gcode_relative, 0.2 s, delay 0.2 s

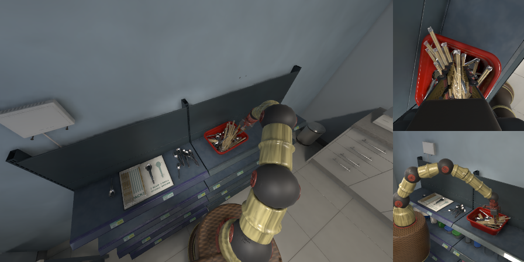R 701 -314 125, 30 12 -95, -71 -63 -31, 23. Base. Camera 57 171 957, 65 -13 -75, -20 -98 0

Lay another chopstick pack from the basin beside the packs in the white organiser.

G91 G1 X0.5 Y0.2 Z-5.9 A0.8 B-1.1 C0.0 S23.2
